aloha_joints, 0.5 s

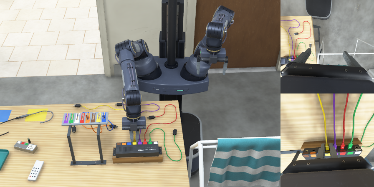R joints -7 58 1 48 -24 59 8, 716 -157 57, 32 3 -95, -10 99 0, 15. L joints -18 26 -1 53 -20 107 13, 494 196 321, 0 0 -100, 0 100 0, 110. Torso joints 453. Base. Camera 1966 28 1390, -77 -9 -63, -9 100 -3
[-0.321, 0.447, -0.016, 0.927, -0.341, 1.859, 0.223, 1.00, -0.122, 1.006, 0.016, 0.842, -0.420, 1.026, 0.140, 0.14, 0.453, 0.000, 0.000, 0.000]

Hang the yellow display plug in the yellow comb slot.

[-0.322, 0.445, -0.016, 0.930, -0.341, 1.858, 0.224, 1.00, -0.125, 0.969, 0.012, 0.909, -0.424, 0.998, 0.155, 0.00, 0.453, 0.000, 0.000, 0.000]
